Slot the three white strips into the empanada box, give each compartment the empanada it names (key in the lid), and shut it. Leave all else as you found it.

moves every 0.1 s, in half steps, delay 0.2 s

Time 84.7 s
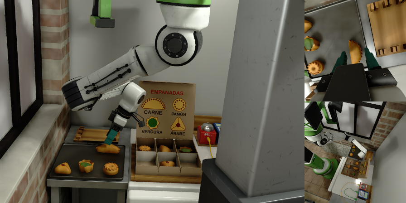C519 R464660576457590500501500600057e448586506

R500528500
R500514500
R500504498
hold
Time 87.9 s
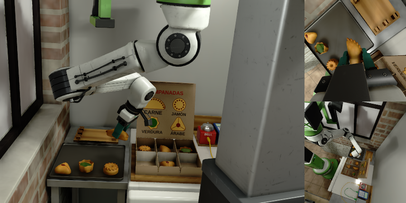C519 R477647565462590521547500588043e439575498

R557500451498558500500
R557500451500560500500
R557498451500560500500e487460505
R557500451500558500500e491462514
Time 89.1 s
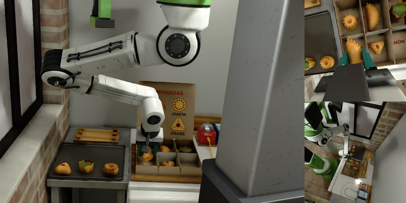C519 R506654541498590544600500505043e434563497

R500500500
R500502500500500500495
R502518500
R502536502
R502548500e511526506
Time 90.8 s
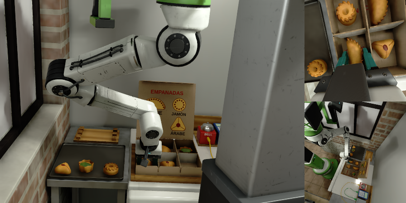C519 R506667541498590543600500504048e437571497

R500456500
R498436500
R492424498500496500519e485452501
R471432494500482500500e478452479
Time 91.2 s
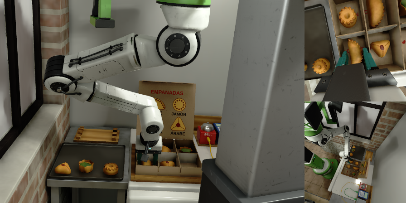C519 R506661541498590543600500504048e436568497

R444450486498466500500
R420472481496454497500
R408490479496446497500
R405500478496442499500e491486427
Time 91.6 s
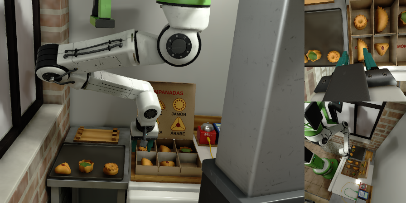C519 R497648539491591541598500522048e432559492

R407506476494444499500
R426524480494456499500
R448542487496470499500
R473544494498484500500
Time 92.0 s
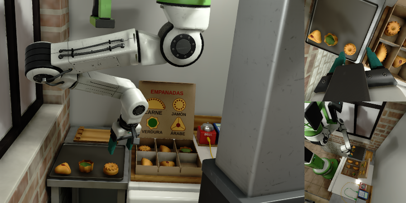C519 R477648534477592531581500559067e429555476

R490532498500494500500
R500516498
hold
R500500500
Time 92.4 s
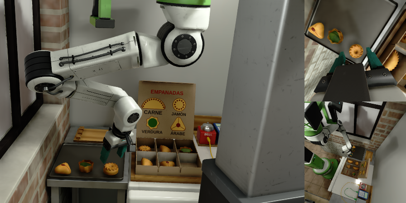C519 R472657533475593528574500567067e431560471

hold
R500502500
R500516500e503508507
R500532500e507520508
R502542500e509528506
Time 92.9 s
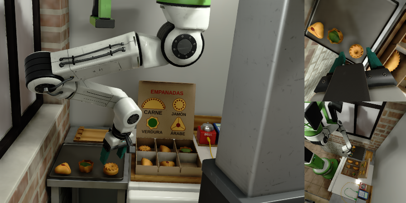C519 R472657533475593528574500567067e431560470

R500544500e512532502
R500538502e510526502
R500528500e507518504
hold
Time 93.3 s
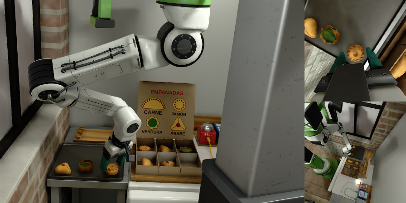C519 R472667533475593528574500567067e433565472

R500502500
R500500500
R500500500500498500497
R500500500500498500496
hold
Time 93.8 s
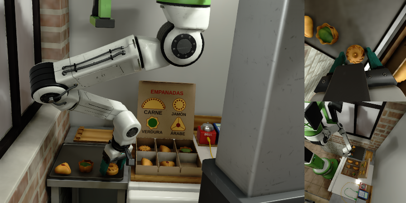C519 R472669533475593528574500567067e433568472

R500498500500500500497
hold
R500500500500500500497
R500500500
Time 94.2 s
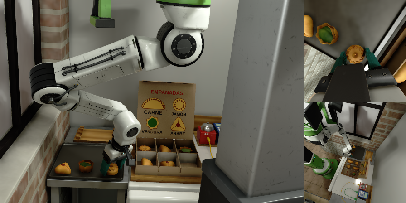C519 R472669533475593527573500568061e434568472

R500500500500500500497
hold
hold
R500498500500500500497
hold
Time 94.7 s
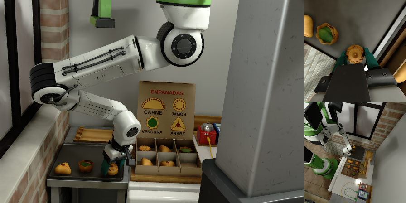C519 R472669533475593527573500568055e434568472

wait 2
R502476498500500500497
R502448498
R502424500500502500500e484450499
R508414502500508500500e481438504
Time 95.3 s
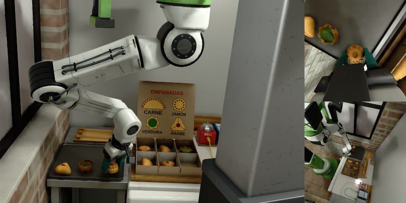C519 R472666533475593527573500568053e433567472

R534424505500528502500e484444525
R559446510500548502500e488454547
R575472514500558500500e493468562
R579492515500562500500e498480569
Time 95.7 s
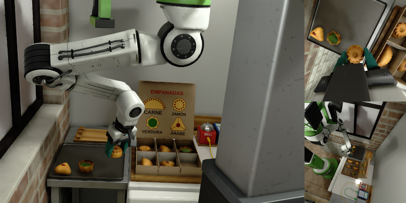C519 R477649534478593531583501556053e430555473

R579500513500564500500e504486577
R580500511500564500500e509486582
R581500511500564500500e513490583
R580500511500564500500e515500566
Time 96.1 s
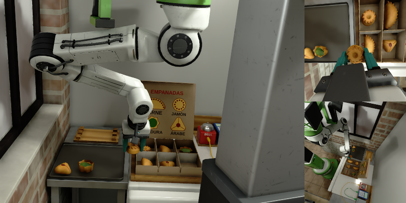C519 R494647537494593537599501513053e429550488

R580500509500564500500e520498572
R580498509500564498500
R580498509500564500500
R578500508500564500500
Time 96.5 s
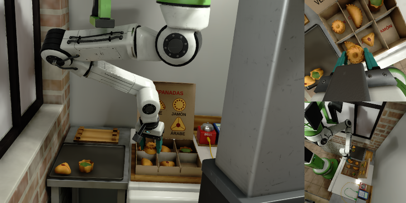C519 R511647539513593535594501465053e433549505

R578500506500564500500
R576498506500564500500e578458616
R576498506498564500500
R574500505498562500500
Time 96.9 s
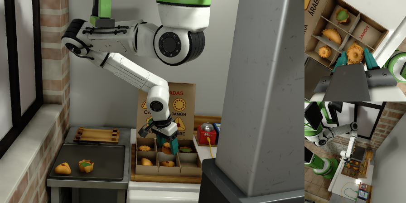C519 R528647541528593525566501425053e443544528

R573508505500560500500
R565516503500556500500
R542526503500536500500
R518532502500516500500
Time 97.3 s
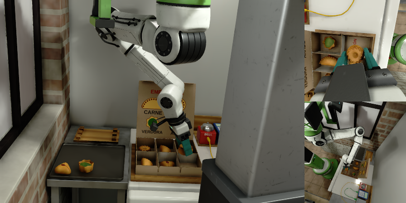C519 R545649542536593510525500403053e466535552

R504522499
hold
hold
hold
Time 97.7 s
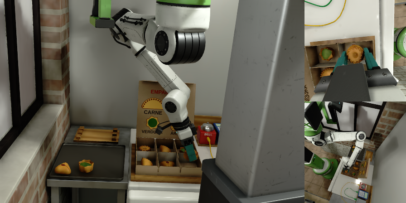C519 R549654543537593505513500401053e477535559

R500518500500500500496
R500538500
R498550500
R498550498
R498540498
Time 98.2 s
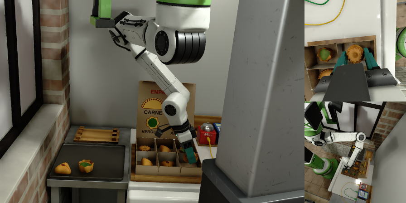C519 R549658543537593505513500401053e477539559

R500526500500498498510
R500512502500500498510
R500502500500500500500
hold
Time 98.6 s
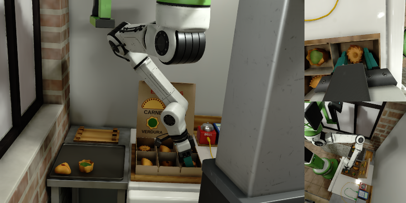C519 R548667543537593505514500401052e477548558

hold
hold
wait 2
R500478500e503478505
R500452500e503454507
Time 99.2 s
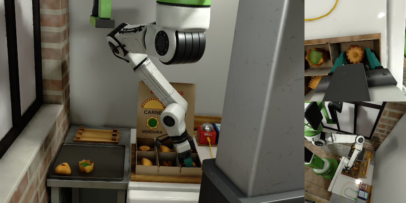C519 R548667543537593505514500401062e477548558

R500428500
R499414504500496500500
R494410517500482500500
R493410533500468498500
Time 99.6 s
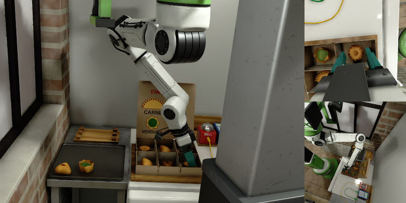C519 R548658543537593505514500401062e477539559

R490414549502454498500e450448465
R485418560502444498500e451460461
R484418566503438496500e457462462
R483418570505438497500
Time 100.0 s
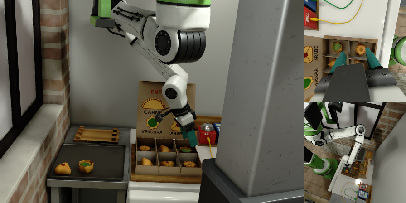C519 R547639550535592514535501406062e469525554

R482418574502438498500
R482418578502438498500
R481418582502438498500e502452488
R480420586502440498500e506456491
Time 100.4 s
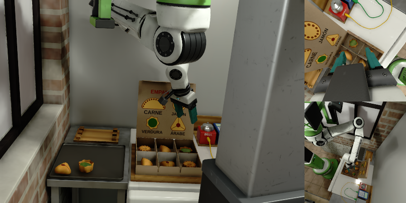C519 R543621564526592531573502432062e462516547

R481420588500440498500e497484493
R480422588501442496500
R480430594503448496500
R485446601502458498500
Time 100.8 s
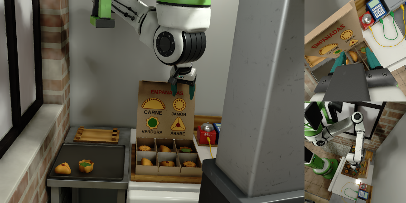C519 R538603583510591540596501472062e462509544

R490470608500474500500e530504525
R491496609500488500500e529520529
R496530585e522538529
R498556557502500500500e517548526
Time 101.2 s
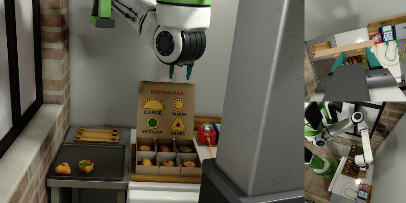C519 R535591604499591542600500503062e466507547

R499562526e510542519
R501550506e506532511
R500528500e501516504
R500510498
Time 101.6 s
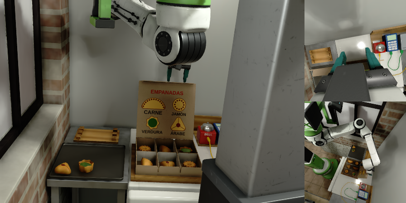C519 R534601618498591542600500505062e470516553

hold
hold
R501492476
R502484449
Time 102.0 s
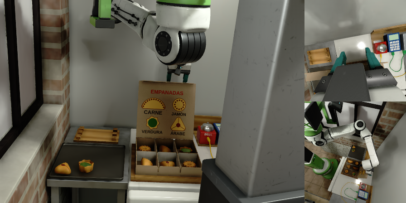C519 R534604618498591542600500505062e470518554

R503478425e482468480
R503480409e479460475
R503486398498500500500e484470478
R504496395496500499500e484476480
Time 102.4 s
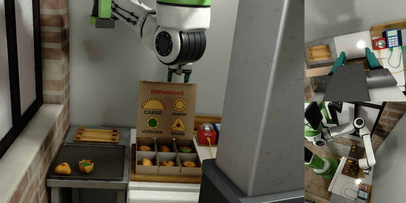C519 R534602608498590542600500505062e467514551

R506508395492500498500e490490488
R504520395488500499500e493500494
R505536401484500501500
R503552407482500500500
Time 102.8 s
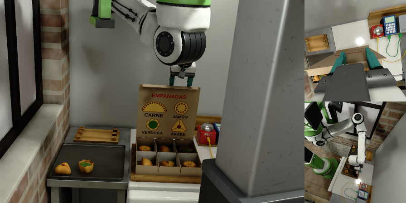C519 R535600586499591540600499505062e464509547

R506566415482500498500e503548517
R505582427486500499500
R504574433
R503568439500500500500
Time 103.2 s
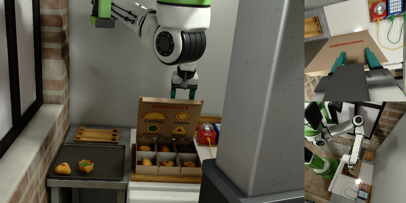C519 R536611565499596529600500505062e464516548

R502560449504500499500e513564515
R503552458506500499500
R502546464506500501500
R501542467506500501500
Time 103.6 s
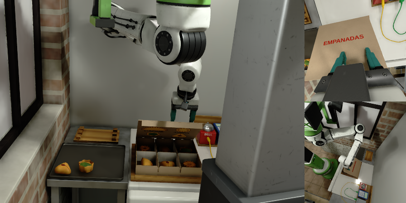C519 R537626552499596528600500505062e466531552

R501538476506500501500e513550505
R502534480506500501500e515540507
R502530482
R501526484504500499500
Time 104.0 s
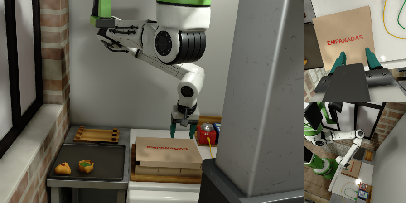C519 R537636546499595532600500505062e469543554

R501524488504500499500
R500522490504500501500
R500522490504500501500
R502520490504500501500e510526500
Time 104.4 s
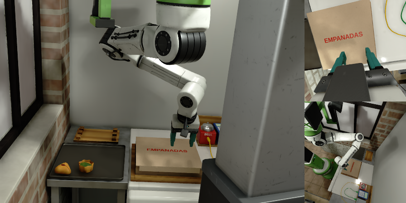C519 R538642542499593536600499505062e471551554

R500520492504500501500e510520502
R499520494
R499518494502500500500
R501518494504500501500
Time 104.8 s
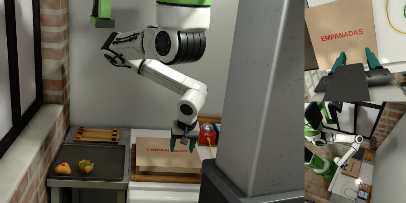C519 R538647540498592538600500505062e472556554

R501518494
R499516496502500498500
R499516496502500498500
R501516496504500501500
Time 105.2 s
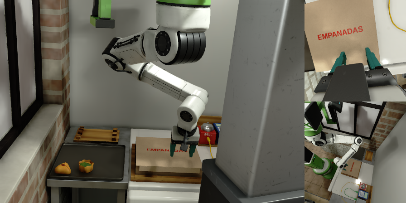C519 R538651539498592540600500504062e473561553

R501514496e510512502
R501512496
hold
hold
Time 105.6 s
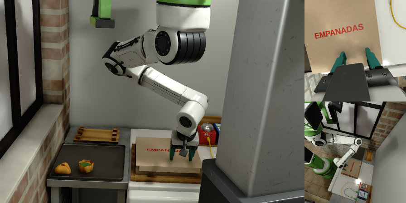C519 R538654538498591542600500505062e474564552

hold
R500480502
R501458506500500498532
R500438518e490452508
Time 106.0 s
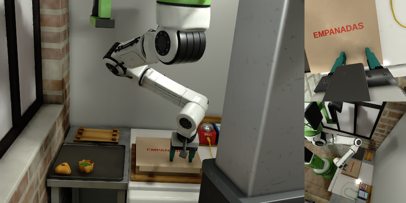C519 R538655538498591542600500504062e475565552

R498426530e493432513
R498426536
R499436535
R499454526
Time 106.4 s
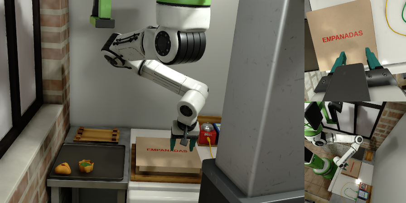C519 R538643542499591542600500505062e472555554

R499470516
R500486508
hold
hold
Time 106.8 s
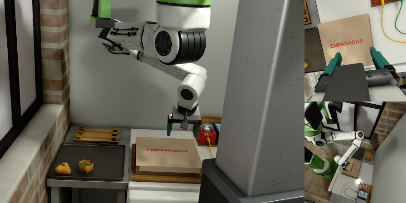C519 R537632548499591542600499505094e469544554

hold
hold
hold
hold
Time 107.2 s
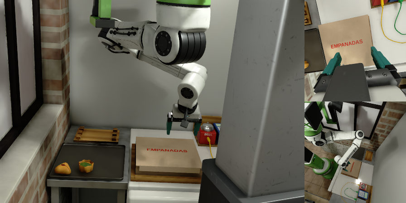C519 R537632548499591542600499505094e469543554

hold
R500498500
hold
hold
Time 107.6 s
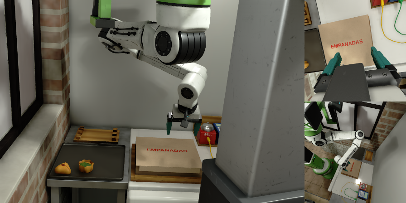C519 R537632548499591542600499505094e469544554

hold
hold
hold
hold
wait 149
done
